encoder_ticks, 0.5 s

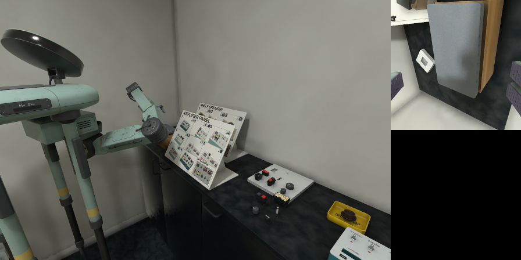R joints 74 101 -50 130 -88 100 170, 640 -59 194, 56 -9 -83, -76 35 -55, 120. Torso joints 600. Base. Camera -201 -891 509, 80 51 -32, 53 -85 -2
2890,3194,1478,3528,1050,3183,3981,120,600,0,0,2048

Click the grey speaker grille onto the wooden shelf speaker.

2826,3090,1598,3618,954,3310,4011,120,599,0,0,2048
